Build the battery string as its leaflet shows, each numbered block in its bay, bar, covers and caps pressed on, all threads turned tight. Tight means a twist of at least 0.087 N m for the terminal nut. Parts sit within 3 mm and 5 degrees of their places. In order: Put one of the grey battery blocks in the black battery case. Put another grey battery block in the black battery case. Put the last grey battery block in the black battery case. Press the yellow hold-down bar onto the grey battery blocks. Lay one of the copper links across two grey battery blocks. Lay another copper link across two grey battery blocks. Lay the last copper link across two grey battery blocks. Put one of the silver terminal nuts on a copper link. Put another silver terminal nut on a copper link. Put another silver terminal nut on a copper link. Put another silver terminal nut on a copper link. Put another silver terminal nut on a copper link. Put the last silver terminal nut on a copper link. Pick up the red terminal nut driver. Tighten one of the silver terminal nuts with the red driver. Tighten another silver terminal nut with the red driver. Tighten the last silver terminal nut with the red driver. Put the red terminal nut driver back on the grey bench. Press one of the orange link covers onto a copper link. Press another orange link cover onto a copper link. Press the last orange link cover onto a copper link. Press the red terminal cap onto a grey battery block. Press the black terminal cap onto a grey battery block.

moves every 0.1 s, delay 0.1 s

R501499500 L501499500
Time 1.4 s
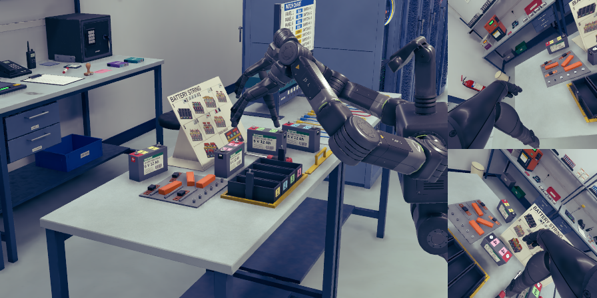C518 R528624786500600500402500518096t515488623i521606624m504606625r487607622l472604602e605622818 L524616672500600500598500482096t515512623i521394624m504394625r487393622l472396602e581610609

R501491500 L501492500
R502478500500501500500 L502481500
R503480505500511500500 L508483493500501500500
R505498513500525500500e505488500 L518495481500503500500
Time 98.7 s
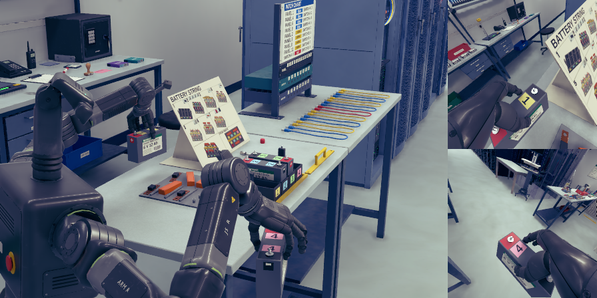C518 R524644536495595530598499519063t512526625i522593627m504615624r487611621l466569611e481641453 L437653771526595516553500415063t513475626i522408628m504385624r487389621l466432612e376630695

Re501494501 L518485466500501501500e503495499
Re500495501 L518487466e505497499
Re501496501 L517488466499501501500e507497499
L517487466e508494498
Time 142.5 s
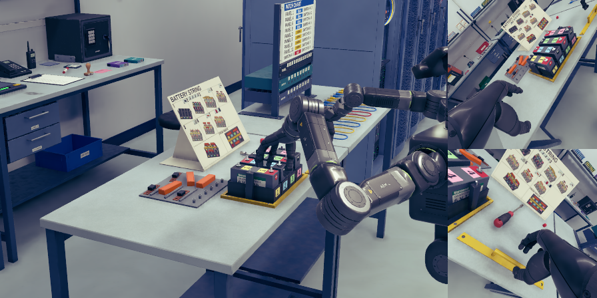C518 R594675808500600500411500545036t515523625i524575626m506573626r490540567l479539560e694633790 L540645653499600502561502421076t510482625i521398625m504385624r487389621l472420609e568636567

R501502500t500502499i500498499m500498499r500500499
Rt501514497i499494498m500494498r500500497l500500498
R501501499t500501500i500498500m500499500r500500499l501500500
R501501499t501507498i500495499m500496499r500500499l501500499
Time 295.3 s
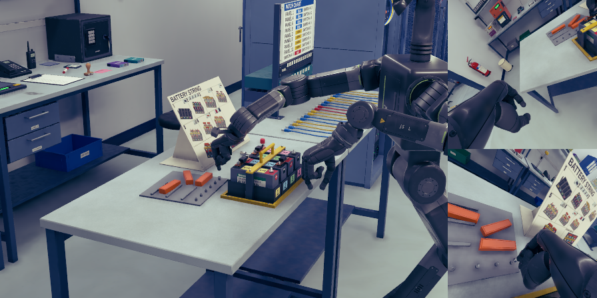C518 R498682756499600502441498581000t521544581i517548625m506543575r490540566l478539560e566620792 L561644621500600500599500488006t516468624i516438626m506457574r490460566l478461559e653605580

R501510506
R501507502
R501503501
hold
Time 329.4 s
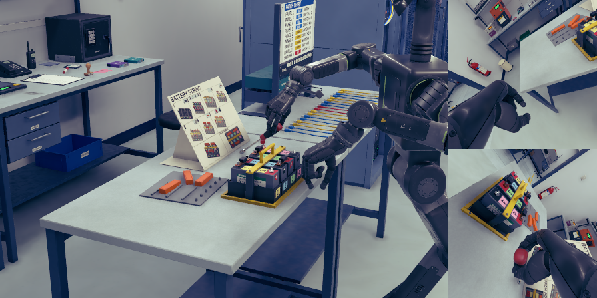C518 R548659807476595518441501419028t516524624i523567625m506568626r490542560l478540554e639600855 L561644621500600500599500488006t516468624i516438626m506457574r490460566l478461559e653605580

R467473523
R467477523
R471483520
R477489516e485496497 Le500500499
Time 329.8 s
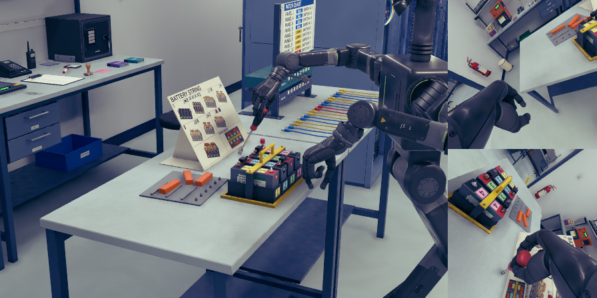C518 R535648816476595518441501419027t516524624i523566625m506568626r490542560l478540554e631600854 L561644621500600500599500488006t516468624i516438626m506457574r490460566l478461559e653605580

R487493509
Rt498506499
hold
hold
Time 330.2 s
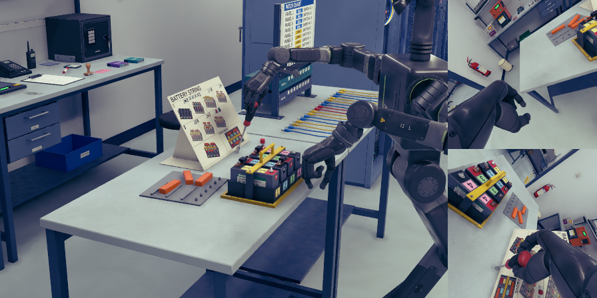C518 R529645821476595518441501419027t516524624i523566625m506568626r490542560l478540554e627599854 L561644621500600500599500488006t516468624i516438626m506457574r490460566l478461559e653605580

hold
hold
R500500500
hold
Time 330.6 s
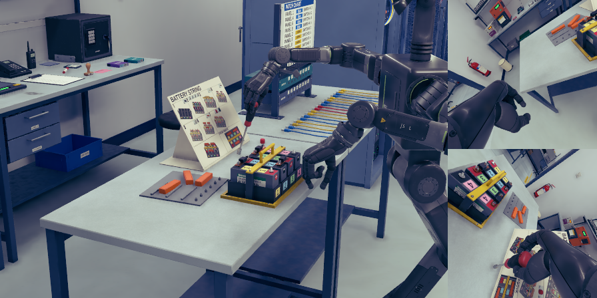C518 R529645820476595519441501419027t515524624i523566625m506568626r490542560l478540554e627599854 L561644621500600500599500488006t516468624i516438626m506457574r490460566l478461559e653605580

hold
hold
hold
hold
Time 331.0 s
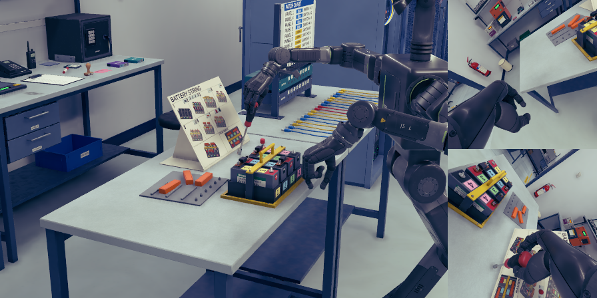C518 R529645821476595519441501419027t515524624i523566625m506568626r490542560l478540554e627599854 L561644621500600500599500488006t516468624i516438626m506457574r490460566l478461559e653605580

hold
hold
hold
R509502493500501501500
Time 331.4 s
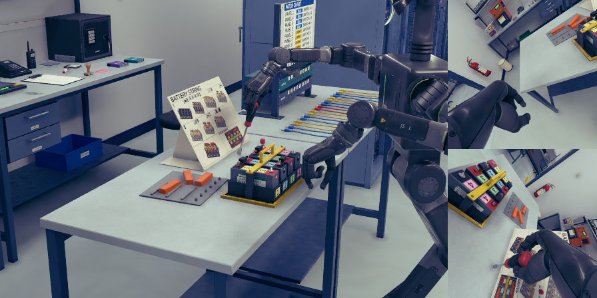C518 R529645821476595519441501419027t515524624i523566625m506568626r490542560l478540554e627599854 L561644621500600500599500488006t516468624i516438626m506457574r490460566l478461559e653605580

R517506486
R523510483
R525513482
R525516482
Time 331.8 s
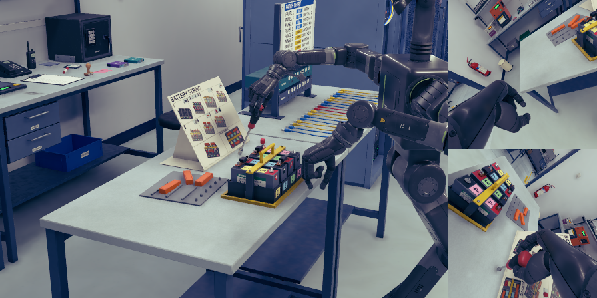C518 R535647816475595519440500420027t515524625i523566625m506568626r490542560l478540554e632600855 L561644621500600500599500488006t516468624i516438626m506457574r490460566l478461559e653605580

R524519482
R522522484
R520523485e511503501
R518525486e509504500
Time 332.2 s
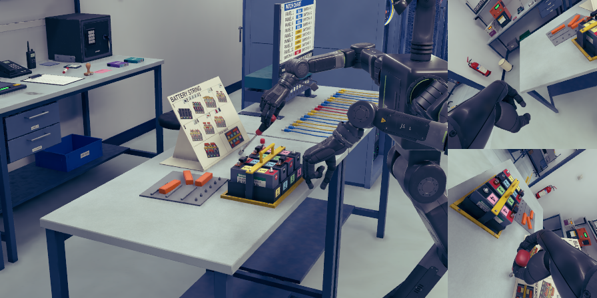C518 R546655809475595519441500420028t515524625i523566625m506567625r490542560l478540554e638600855 L561644621500600500599500488006t516468624i516438626m506457574r490460566l478461559e653605580

R518527486e506503500
R516528488e502500500
R514529489e499500500
R512531491e496501500
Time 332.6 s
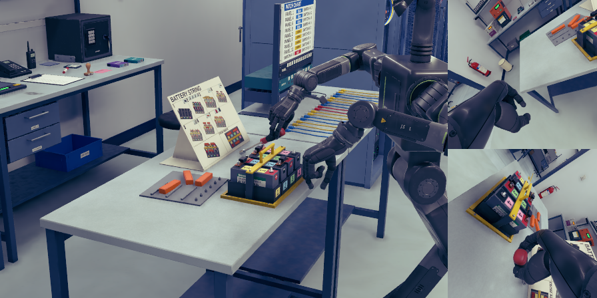C518 R553666803475595519440500420028t514524625i523566625m506567625r490542560l478540554e641601855 L561644621500600500599500488006t516468624i516438626m506457574r490460566l478461559e653606580

R510532492e493502500
R507530494e491503499
R505527495
R503521498
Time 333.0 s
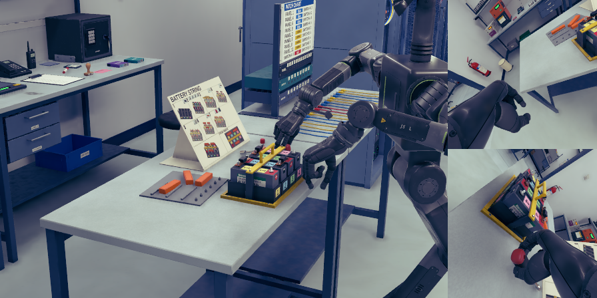C518 R558680799475595519441500420028t514524625i523566625m506567625r490542560l478540554e638602855 L561644621500600500599500488006t516468624i516438626m506457574r490460566l478461559e653606580

R502515498
R501512499t502507499i500498500
R501511499
R501506499
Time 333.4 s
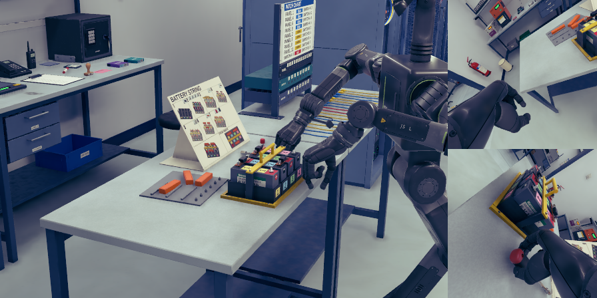C518 R559687799475595519441500420028t514524625i523566625m506567625r490542560l478540554e635603855 L561644621500600500599500488006t516468624i516438626m506457574r490460566l478461559e653606580

R500502500
hold
hold
Rt500505499m500497500
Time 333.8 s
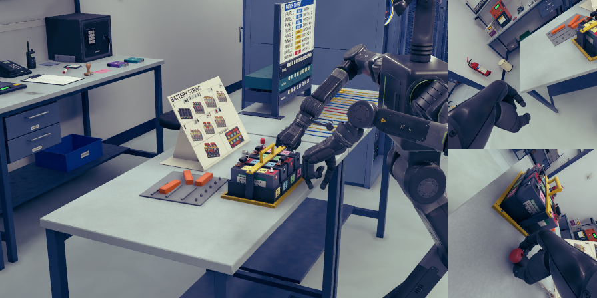C518 R559689798475595519441500420027t515524625i524566626m506567625r490542560l478540554e634604855 L561644621500600500599500488006t516468624i516438626m506457574r490460566l478461559e653606580

Rt500502500i500499500m500499500
Rt500499500i500501500m500501500
Rt500498500i500502500
Rt500498500i500503500m500502500
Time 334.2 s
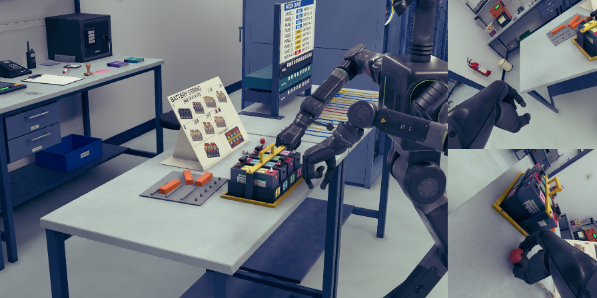C518 R559689799475595519441500420029t515523625i524566626m506568626r490542560l478540554e634604855 L561644621500600500599500488006t516468624i516438626m506457574r490460566l478461559e653606580

Rt500498500i500503500m500502500
Rt500495500i500507500m500506500r500500501l500500501
Rt500494500i500509500m500507500r500500502l500499502
Rr500500503l500499504
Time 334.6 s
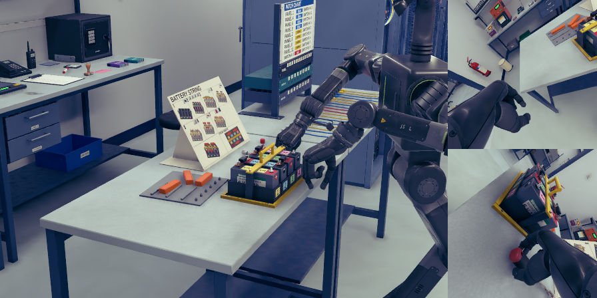C518 R559689799475595519440500420038t515519625i524572626m506573626r490542560l478540554e634604855 L561644621500600500599500488006t516468624i516438626m506457574r490460566l478461559e653606580

Rr500500503l501499504
hold
Rr500500502
Rl500500501
Rr500499502
R500499500t500501500
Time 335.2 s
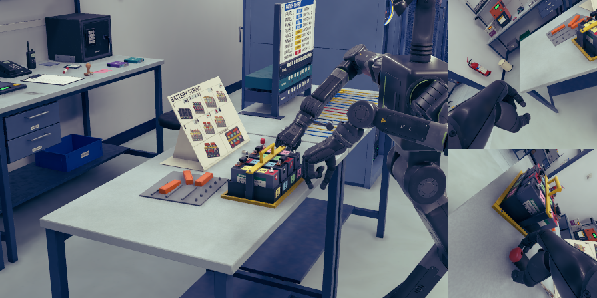C518 R559689799475595519440500420047t515516625i524577626m506577626r490541564l479539559e634604855 L561644621500600500599500488006t516468624i516438626m506457574r490460566l478461559e653606580

R500492500
R499483500
R499475500
R500472500
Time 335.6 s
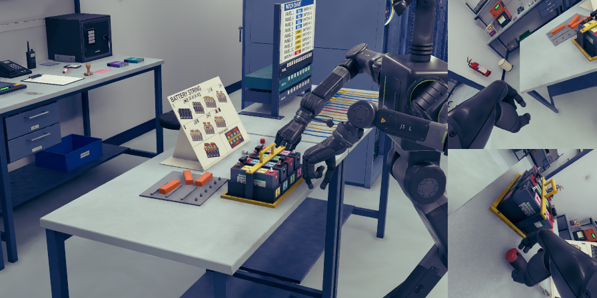C518 R559684799475595519440500420046t515516625i524577626m506577626r490540566l479539559e636603855 L561644621500600500599500488006t516468624i516438626m506457574r490460566l478461559e653606580

R499478501499499500500
R498487501
R497495501
hold
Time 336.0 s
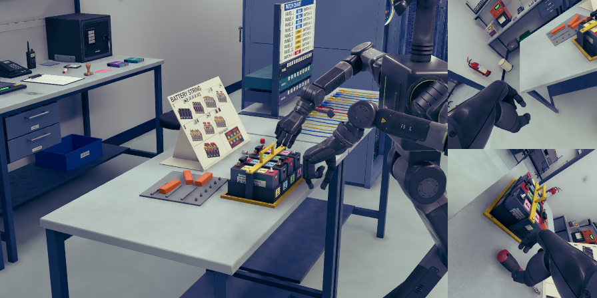C518 R559677799475595518441499419046t515516625i524577626m506577626r490540566l479539559e640601855 L561644621500600500599500488006t516468624i516438626m506457574r490460566l478461559e653606580

hold
hold
hold
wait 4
R499506500500502499500
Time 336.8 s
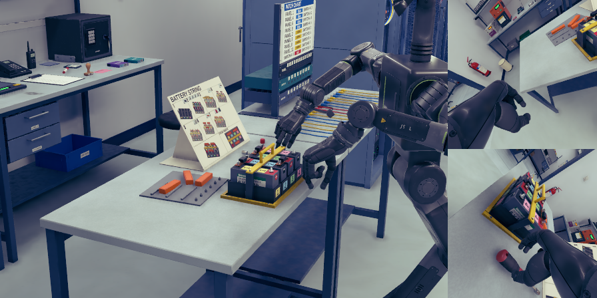C518 R559677799475595518441499419046t515516625i524577626m506577626r490540566l479539559e640601855 L561644621500600500599500488006t516468624i516438626m506457574r490460566l478461559e653606580

R498514500500504499500
R498518499500504500500
R498517499501504500500
R499515499
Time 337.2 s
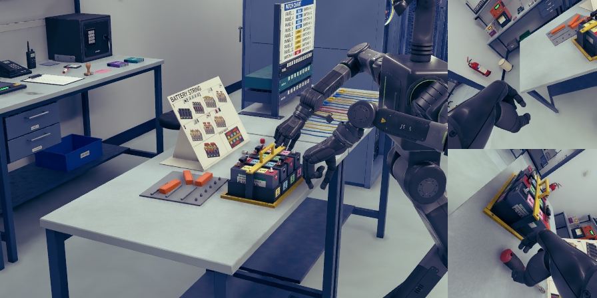C518 R559682799476595519437500422046t515516625i524577626m506577626r490540566l479539559e637602855 L561644621500600500599500488006t516468624i516438626m506457574r490460566l478461559e653606580

R499514500
R500513500
R500511500
hold
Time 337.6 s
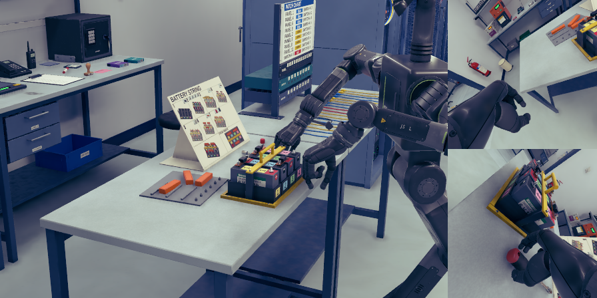C518 R558688799477595520436501423046t515516625i524577626m506577626r490540566l479539559e634604855 L561644621500600500599500488006t516468624i516438626m506457574r490460566l478461559e653606580

R499502500
R499500500
hold
Rt500504500i500496500m500496500
Rt500510500i500490500m500491500
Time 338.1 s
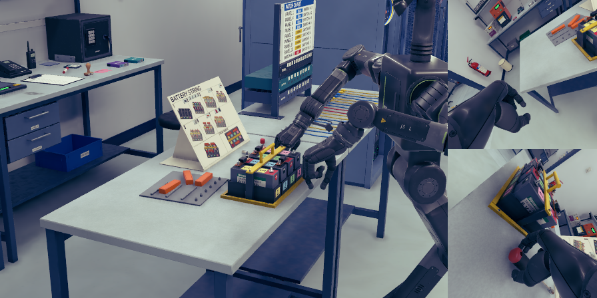C518 R558689799477595520436501423046t515517625i524577626m506577626r490540566l479539559e633604855 L561644621500600500599500488006t516468624i516438626m506457574r490460566l478461559e653606580

Rt500513500i500487500m500487500
Rm500491500
Rt501504499i500499499m500498499l500500499
Rt501506498i499500499m500499498r500500497l500500497
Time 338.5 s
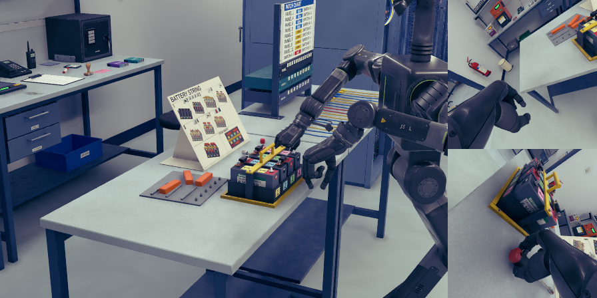C518 R558689798477595520436500423029t515524626i524567626m507568627r490540566l479539559e633604855 L561644621500600500599500488006t516468624i516438626m506457574r490460566l478461559e653606580

hold
Rt500509498i499494499m500494498
Rr500500497l501501498
hold
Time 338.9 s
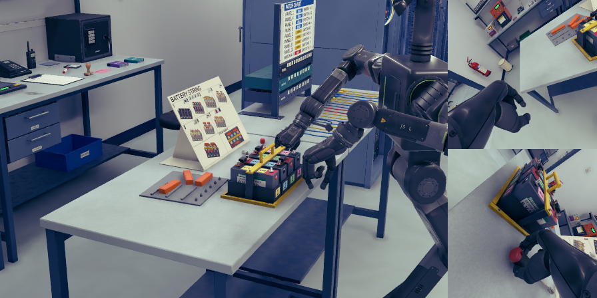C518 R558689799477595520436501423028t515525625i523568626m507569625r491540563l478539557e633604855 L561644621500600500599500488006t516468624i516438626m506457574r490460566l478461559e653606580

hold
R498486501499501500500i500496499r499501498l500501498
R497472502
R494461505
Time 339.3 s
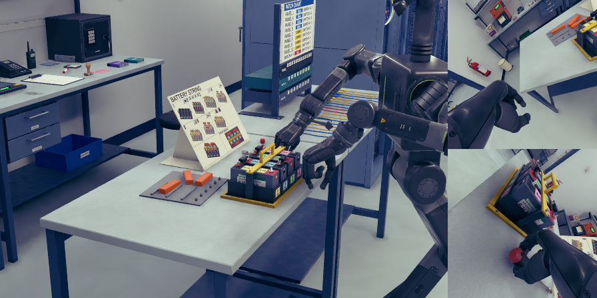C518 R558686799477595519436500424028t515524625i524567626m507568625r490541560l479541554e634604855 L561644621500600500599500488006t516468624i516438626m506457574r490460566l478461559e653606580

R491458508
R486457511
R483458513
R479460516
